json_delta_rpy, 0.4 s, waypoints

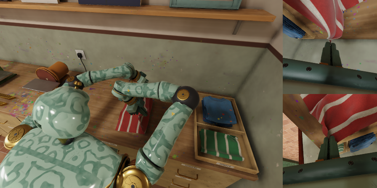R 430 -177 163, 15 -51 -85, 99 2 16, 2. L 659 -138 178, 43 -54 -72, 64 75 -17, 2. Base. Camera -9 -299 738, 70 23 -68, 30 -95 -1

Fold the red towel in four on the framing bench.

{"right": {"position": {"x": 3.1, "y": -36.8, "z": -2.0}, "rotation": {"roll": 4.1, "pitch": -1.3, "yaw": 0.5}, "grip": 0.00}, "left": {"position": {"x": 4.3, "y": -40.6, "z": -2.0}, "rotation": {"roll": 2.5, "pitch": -2.2, "yaw": 1.7}, "grip": 0.00}, "base": {"forward": 0.1, "left": 0.0, "turn_left": 0.0}}
